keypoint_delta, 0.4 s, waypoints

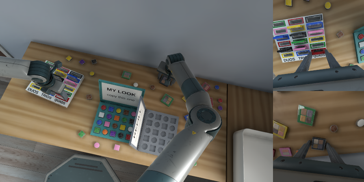R 245 964 463, 6 99 11, -89 0 46, 70. L -330 912 333, 0 100 0, 93 0 -37, 57. Camera 978, 7 93 37, 100 -7 0

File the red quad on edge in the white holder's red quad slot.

R500501500479499510522499488 L499503499510500499491500506
